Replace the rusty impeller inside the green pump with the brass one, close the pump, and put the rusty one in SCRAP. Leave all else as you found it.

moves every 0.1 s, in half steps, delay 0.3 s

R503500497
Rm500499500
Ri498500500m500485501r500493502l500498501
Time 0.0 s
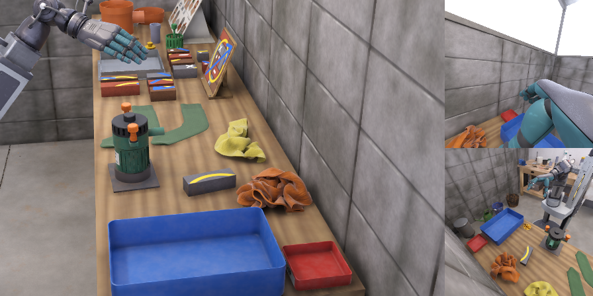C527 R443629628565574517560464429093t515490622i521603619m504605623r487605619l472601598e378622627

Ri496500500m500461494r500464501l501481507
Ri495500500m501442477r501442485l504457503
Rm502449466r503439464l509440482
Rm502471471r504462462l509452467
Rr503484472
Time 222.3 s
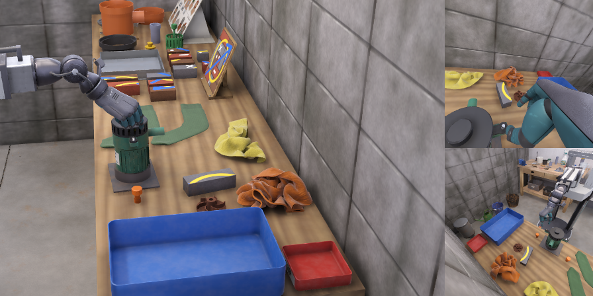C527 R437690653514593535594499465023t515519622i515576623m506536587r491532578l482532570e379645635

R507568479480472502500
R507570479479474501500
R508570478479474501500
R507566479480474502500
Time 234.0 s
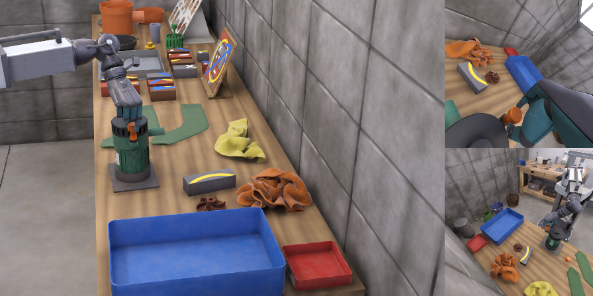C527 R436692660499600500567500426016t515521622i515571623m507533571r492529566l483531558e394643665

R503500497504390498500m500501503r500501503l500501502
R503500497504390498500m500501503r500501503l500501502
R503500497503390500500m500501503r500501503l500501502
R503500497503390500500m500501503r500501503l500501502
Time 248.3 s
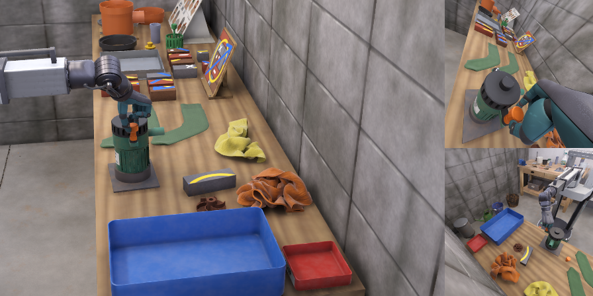C527 R436693660499600500558501581007t514529621i516568623m506533579r492530571l484531563e400644629

R500500497497610497500
R501500496496612499500m500500497r500500497l500501499
R503500497497612500500
R503500497497612500500
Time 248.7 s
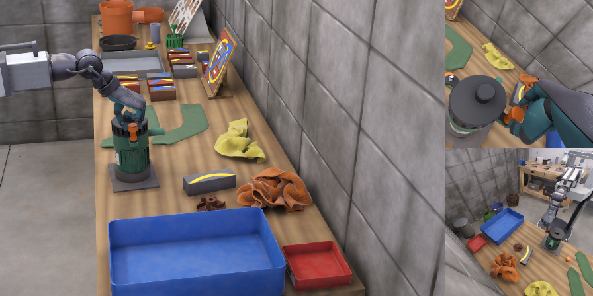C527 R436693660499600501599501514006t515529622i516568623m507532574r492528567l483530558e387644642

R501500496497610500500m500501498r499501498
R501500496497610500500
R503500497497612503500
R501500498497610503500
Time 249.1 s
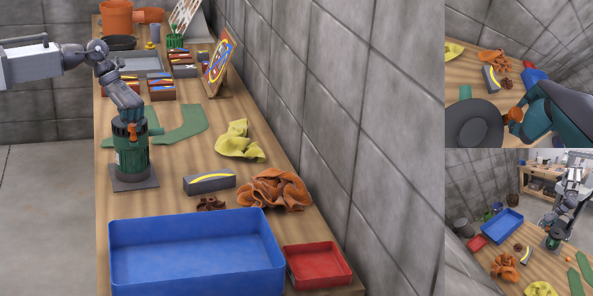C527 R436693660500600501578501437006t516529622i516568623m507532572r492528565l483531557e391644661

R501498498499602502500
R501498496499564502500
R501498496500524503500
R500498497500504503500
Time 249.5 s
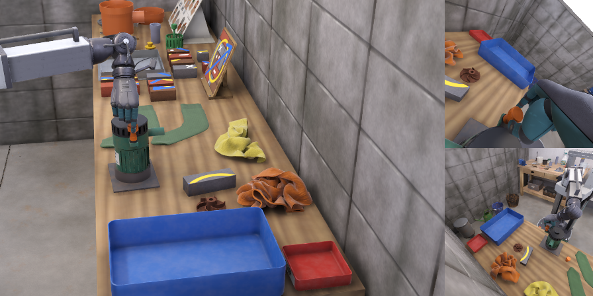C527 R436693660501600500507500400007t516528622i516567623m507533570r492529564l483531557e409644674

hold
Rt502515495i502487497
Rt501505499i501495500
Rt500499500i500501500r500499500
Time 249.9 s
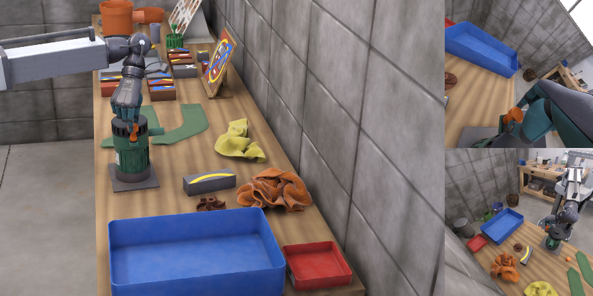C527 R437693660500600500478500402007t515528622i516567623m507533570r492529564l483531557e417644675

Rr500500499
R500500497502496501500i500501500r500500499
R500500497502474501500t500500499r500501500
R501500498500448500500t500498500i500503500
R500500497501420498500t500497500
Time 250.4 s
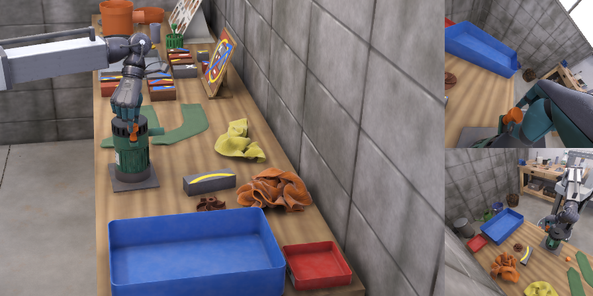C527 R436693660500600500478500402010t515525622i516568623m507533570r492528565l483531557e417644675

R500500497501400498500r500500499
R500500497501392498500t499497500i499501500m500501505r500500504l500501504
R501500498501388498500i499502500m500501510r499501507l500500508
R501500498501388498500t500499500m500500510r499501506l500499508
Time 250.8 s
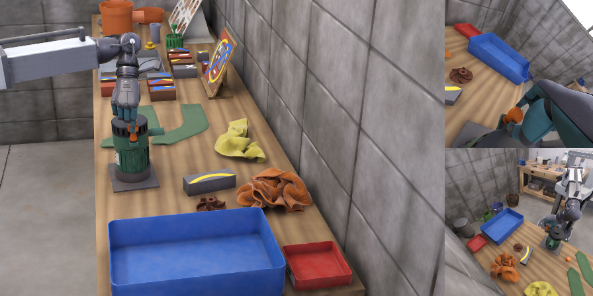C527 R437693660500600500513500401013t515524622i516570623m507533570r492529565l483531557e408644674

R500500497501388498500i500502500m499502509l500500507
R500500497503388500500m499503505r500501503l500502504
R501500498503388500500m499503505r500501503l500502504
R501500498504390498500r500501503l500501502
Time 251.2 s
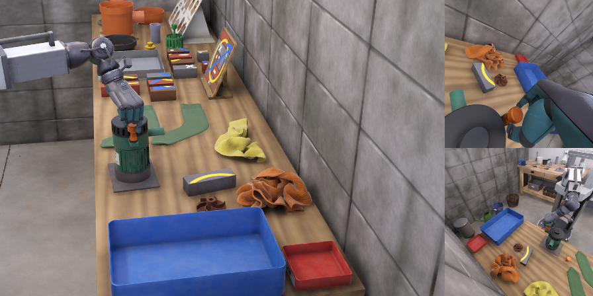C527 R436693660499600500581500441017t515521622i515572623m507533579r491530572l482531563e390644661

R503498497504390498500r500500502l500500502
R503498497504388498500m500500502r500500502l500500502
R503498497504388498500m500500501
R503498497504388498500l500500502
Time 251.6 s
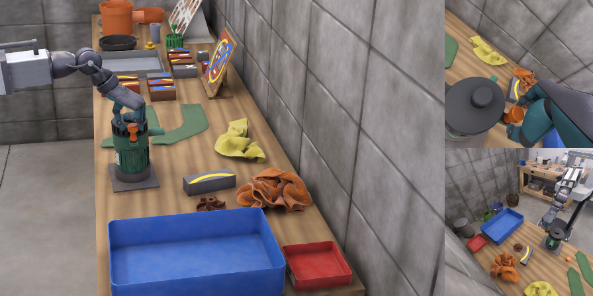C527 R436693660499600499598502518019t515521622i515573623m506536585r491531576l482532568e387644642

R503498497504388501500
R504498498504388501500
R504498498504396501500
R503500497502434501500
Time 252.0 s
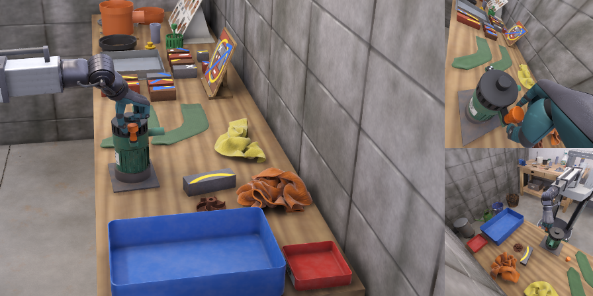C527 R436693660501600498554501584019t515521622i515574623m506536587r491531578l482532570e400644629

R503500497502474501500
hold
hold
hold
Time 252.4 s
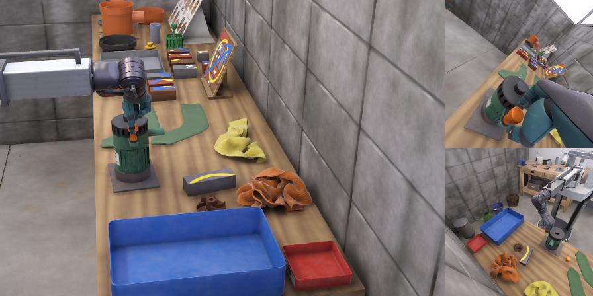C527 R436693660501600500489500599019t515521622i515574623m506536587r491531578l482532570e418644627

Rt500502500i500492499
Rt500506500i500490499
Rt500509500
Rt500505500i500501500
Rt500499500i500501500
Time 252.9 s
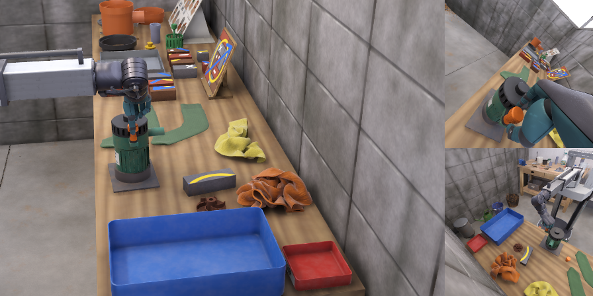C527 R436693659500600500487500599018t515521622i515572623m506536587r491531578l482532570e419644627

R500500497500504500500t500506498i501492499m500499499r500500498l501500499
R501500498499524502500t501513496i502483497m500498496r500499496l501500497
R501500498499550502500t502519493i503479495l502499496
R500500497500578500500m501498496r500499496l502499496
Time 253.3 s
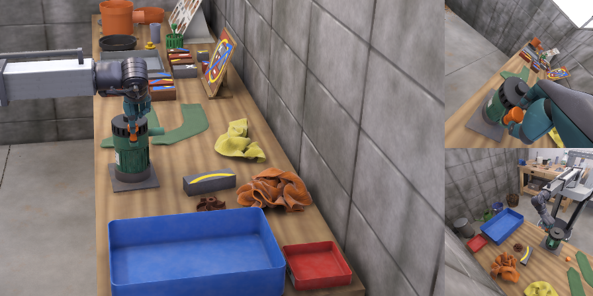C527 R436693660500600500487500599012t515526622i515569623m506536587r491531578l482532570e419644627

R500500497500600500500t502520493i503480495m501498496r500499496l502500496
R500500497498610499500m500498496r500499496l501499496
R500500497498612499500t503519494m500499496r500499496l501499496
R500500497498610499500m500499496r500499496l501499496
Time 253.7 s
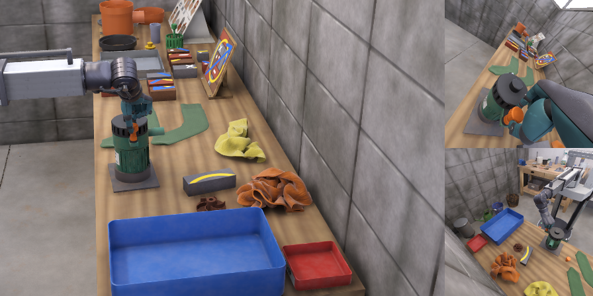C527 R436693660499600500521500598008t515528621i515567623m506534583r492530575l483531566e410644627

R500500497498610499500m500499496r500499496
R500500497498610499500t503518494m500499496r500499496l500500498
R500500497497612500500m500499496r500499496
R501500496497612500500
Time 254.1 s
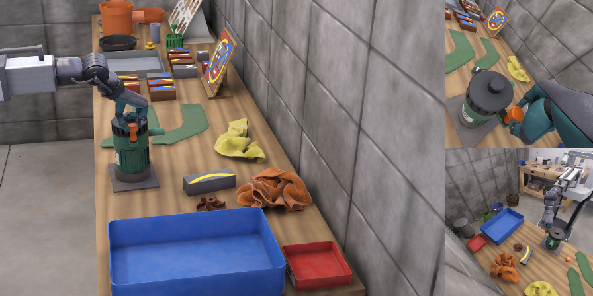C527 R436693660499600500585501552007t514529621i516568623m507533578r492529571l484530561e391644634

R501500496496612499500m500500497r500500497l500501499
R500500497497612500500
R501500498497610500500
R501500498497610503500m500501498r500500497
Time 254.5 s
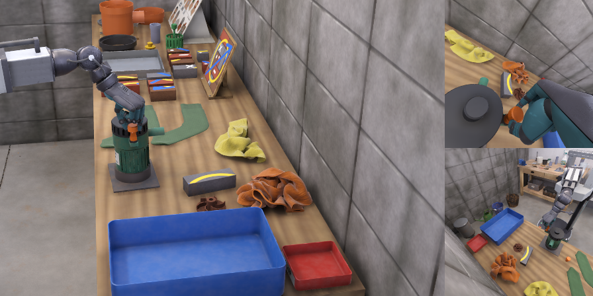C527 R436693660500600501597501474006t516529622i516567623m507532573r492528567l483530558e386644652

R503498497499610502500
R501498498499610502500
R500498497499602502500
R500498497497566503500
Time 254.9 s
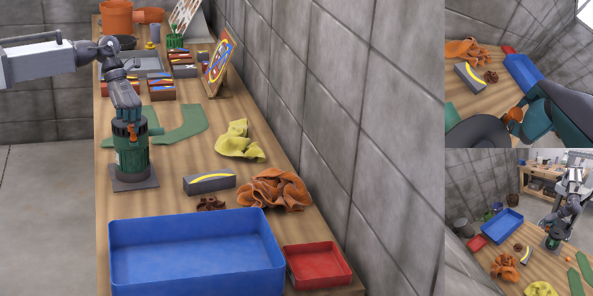C527 R436693660500600501546500411006t516528622i516567623m507532571r492528565l483531557e398644669

hold
R500498497502504501500
hold
hold
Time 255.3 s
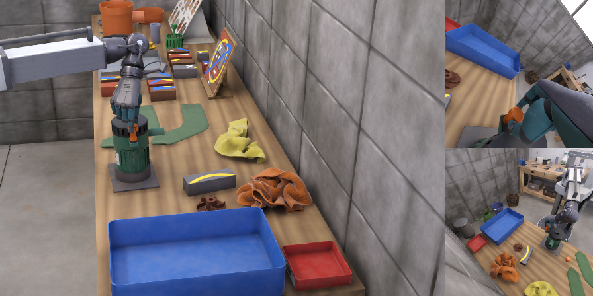C527 R437693660501600499480500402007t515528622i516567623m507533570r492528565l483531557e416644675

Rt502515496i502485497r500501499
Rt500505499i500495499r500500499
Rt500499500i500501500r500499500
R500498497500494500500r500499500
R500500497500476500500i500501500
R501500498502452501500t500500499i500501500
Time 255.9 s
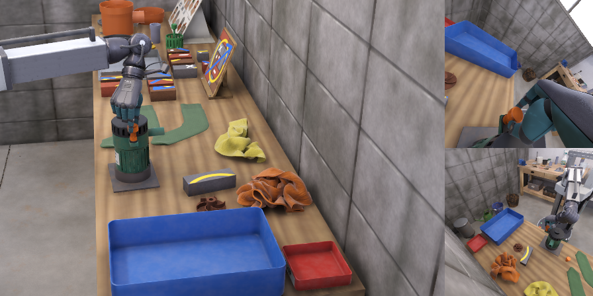C527 R436693660500600500478500402008t516527622i516567623m507533570r492528565l483531557e417644675

R501500498502426501500t500498499i500503500r500501499
R500500497501406498500t499495500i500505500m500500504r500500502l500500502
R500500497501396498500m500501506r499502508l499500505
R500500497501394498500t499498500i499503500m500502511r499502507l499501510
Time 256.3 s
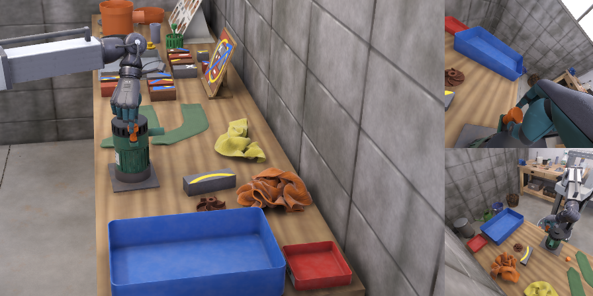C527 R436693660500600500496500400011t516525622i516569623m507533570r492528565l483531557e412644675

R501500498501394498500m500501506r499502508l500501508
R501500498501396498500m500501503r500501503l500501504
R501500498503396500500m500501503r500501503l500501502
R501500496504396498500r500501503l500501502
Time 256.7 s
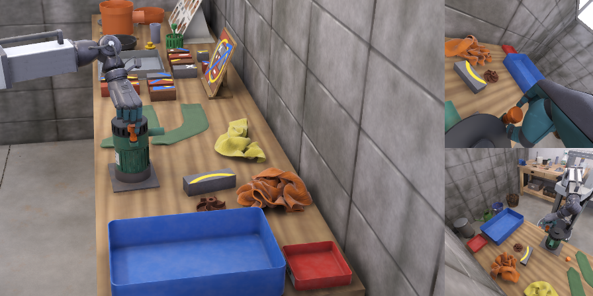C527 R436693660499600500564500423018t515521622i516573623m507534576r492529571l482531562e395644666

R501498496504394498500l500501502
R503498497504394498500m499501503l500500504
R503498497504396498500m499501503l500500503
R503500497504396498500l500500501
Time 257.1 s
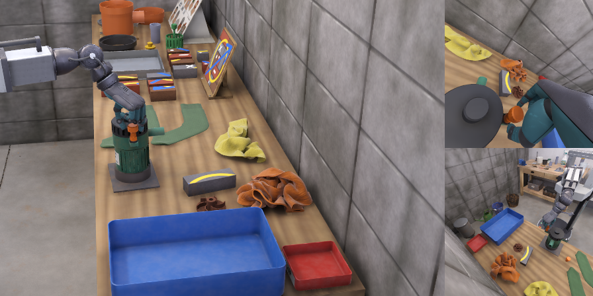C527 R436693660499600499599501489018t515521622i515574623m507535582r492531576l482532567e386644649

R503498497503394500500m500501503l500500501
R504498498503400500500
R504498498504438501500
R503500497504476501500
